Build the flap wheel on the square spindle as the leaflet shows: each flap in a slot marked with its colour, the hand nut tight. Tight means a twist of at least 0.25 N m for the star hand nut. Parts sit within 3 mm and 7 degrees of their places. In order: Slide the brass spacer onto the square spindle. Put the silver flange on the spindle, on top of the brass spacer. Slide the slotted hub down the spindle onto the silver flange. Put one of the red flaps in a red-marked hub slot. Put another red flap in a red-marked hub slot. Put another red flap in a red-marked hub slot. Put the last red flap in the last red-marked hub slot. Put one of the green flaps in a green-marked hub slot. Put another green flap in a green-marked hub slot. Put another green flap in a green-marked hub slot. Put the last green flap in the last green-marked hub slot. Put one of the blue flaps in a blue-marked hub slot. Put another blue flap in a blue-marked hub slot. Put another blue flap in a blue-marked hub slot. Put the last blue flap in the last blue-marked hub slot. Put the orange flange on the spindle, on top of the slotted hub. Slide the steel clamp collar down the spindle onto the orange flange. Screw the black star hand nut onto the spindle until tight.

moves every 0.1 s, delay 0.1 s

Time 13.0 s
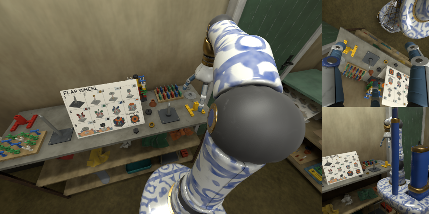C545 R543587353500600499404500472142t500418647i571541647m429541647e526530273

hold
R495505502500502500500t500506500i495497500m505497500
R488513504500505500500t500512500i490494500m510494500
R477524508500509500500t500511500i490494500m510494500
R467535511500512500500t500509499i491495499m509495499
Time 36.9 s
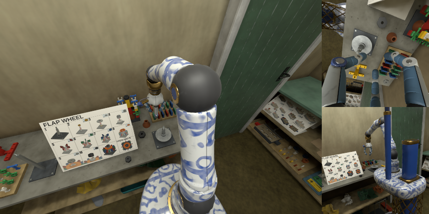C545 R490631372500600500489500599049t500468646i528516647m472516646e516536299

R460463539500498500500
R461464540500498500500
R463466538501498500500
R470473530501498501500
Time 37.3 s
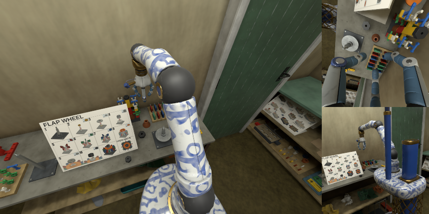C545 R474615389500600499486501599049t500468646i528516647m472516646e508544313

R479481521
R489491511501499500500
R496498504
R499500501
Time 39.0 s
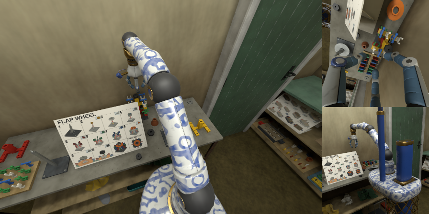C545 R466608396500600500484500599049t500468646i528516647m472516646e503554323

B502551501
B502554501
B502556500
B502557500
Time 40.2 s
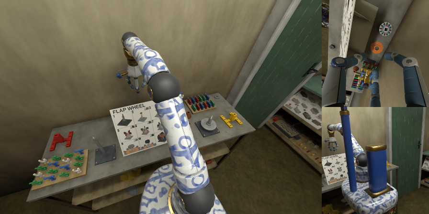C545 R466608397500600501484499599049t500468646i528516647m472516646e503554324

B501528500
B501521501
B501515500
B500508500
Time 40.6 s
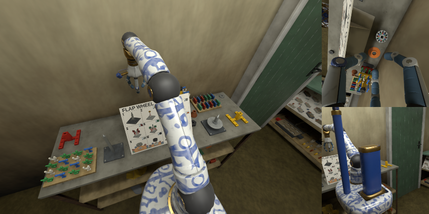C545 R466608396500600500484500599049t500468646i528516647m472516646e502554323

hold
hold
hold
hold
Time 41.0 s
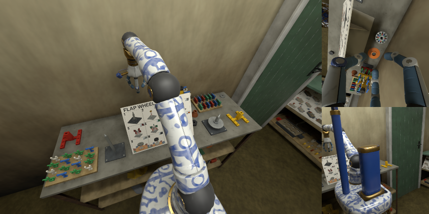C545 R466608396500600500484500599049t500468646i528516647m472516646e501554323

hold
R500501500
R497510502
R494522505
R489537508
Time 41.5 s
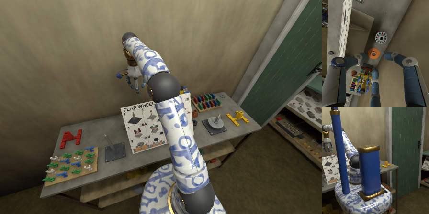C545 R466610397500600500484500599049t500468646i528516647m472516646e501555323

R486549510
R485555511
R487559510
R490560507
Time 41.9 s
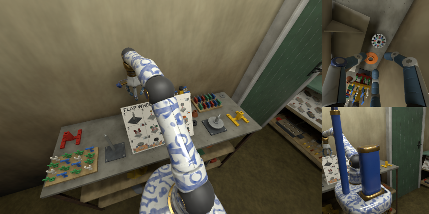C545 R461629401500600500484500599049t500468646i528516647m472516646e497561328

R494560504
R497552502
R499541501
R500526500
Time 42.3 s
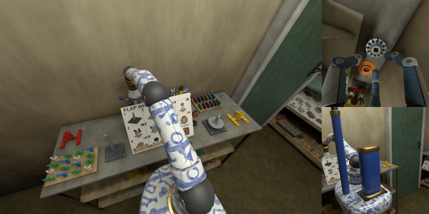C545 R458653403500600500484500599049t500468646i528516647m472516646e494569333

R501514500
R501505500
R500502500
hold
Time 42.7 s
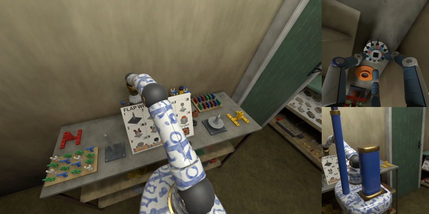C545 R458661403500600500484500599049t500468646i528516647m472516646e493571334

hold
hold
R500515501t500504500i497498500m503498500
R500529502t500507498i491495497m509495497
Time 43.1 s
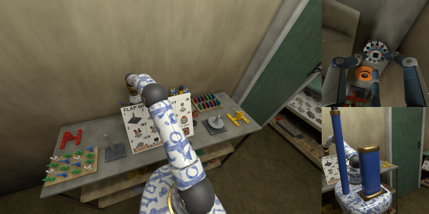C545 R458661403500600501484499599049t500468646i528516647m472516646e493571334

R500526502t500501500i498499500m501499500
R500513500t500503499i496497498m504498499
R500504499t500512496i486492494m514492495
Rt500501500i498499500m502499500
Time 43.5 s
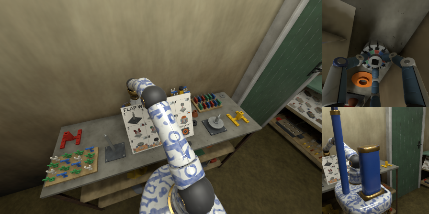C545 R458670403500600500484500599037t500473645i522513645m477513645e492575336

Rt500496502i504503502m496502502
Rt500500501i499499501m501500501
Rt500514495i483490492m517490492
Rt500525488i470483481m530483481
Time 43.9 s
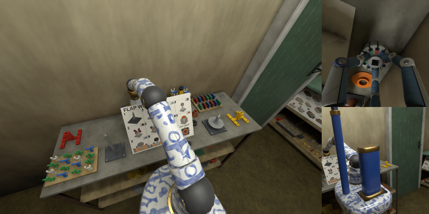C545 R458670403500600500484500599033t500475646i521512646m479512645e492576336

Rt500526486i468482477m531482478
R501500500
hold
Ri470482479
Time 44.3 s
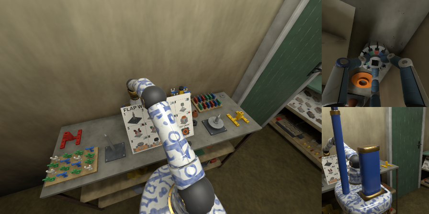C545 R458671403500600500484500599027t500478645i518511645m482510644e492576336

hold
hold
R500493500
R500483500
R500465500
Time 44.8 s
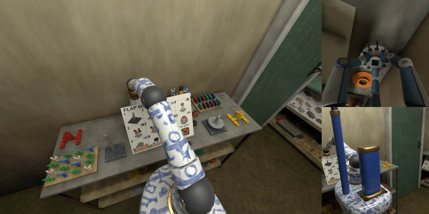C545 R458669403500600500484500599027t500478645i519511645m482510644e492575336

R500448499
R500439499
R500437499
R501437499
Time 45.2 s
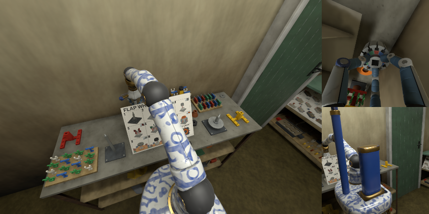C545 R458648403500600501484499599027t500478645i519510645m482510644e494568332

R501437498
R503437496
R505438494
R510440490
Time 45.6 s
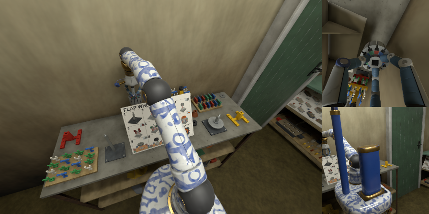C545 R458623402500600501484499599027t500478645i519510645m482511644e496563329

R513446486
R513458486
R510471489
R505485494
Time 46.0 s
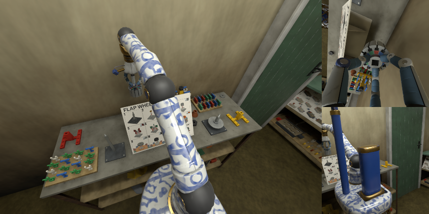C545 R463603397500600501484499599027t500478645i519510645m482511644e498558326

hold
Ri469483478
hold
hold
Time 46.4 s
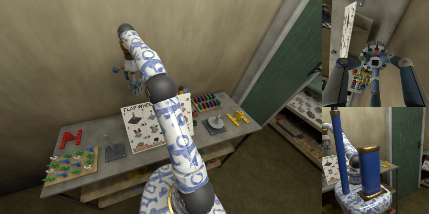C545 R464601396500600501484499599027t500478645i519510645m482511644e499557325

B500497500
B500491500
B499484500
B499478500
B499472500
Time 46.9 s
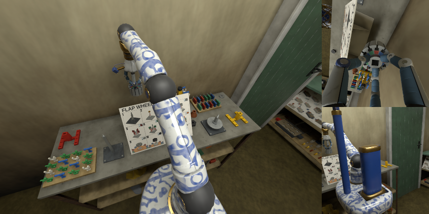C545 R464601396500600500484500599027t500478645i519510645m482511644e499557325

B499466500
B498460500
R502498499 B498455500
B498450500
